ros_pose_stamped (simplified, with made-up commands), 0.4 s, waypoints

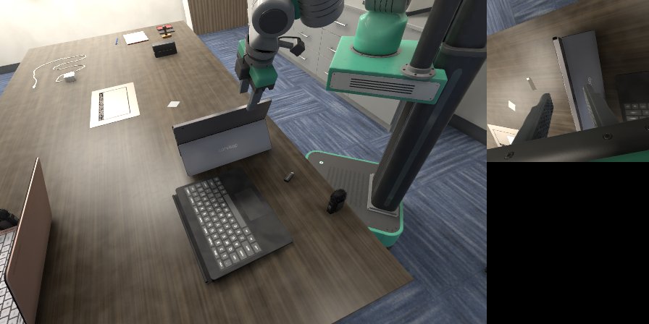R 351 435 223, 35 -30 -89, -63 63 -46, 46. Camera 108 988 570, 32 -64 -70, -92 -38 -7
pose: {position: {x: 0.3509, y: 0.4354, z: 0.2229}, orientation: {x: -0.377, y: 0.895, z: -0.211, w: 0.105}}
gripper: {position: 0.0458}

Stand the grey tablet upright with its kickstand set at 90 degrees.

pose: {position: {x: 0.4057, y: 0.4452, z: 0.1597}, orientation: {x: -0.377, y: 0.896, z: -0.214, w: 0.102}}
gripper: {position: 0.0329}
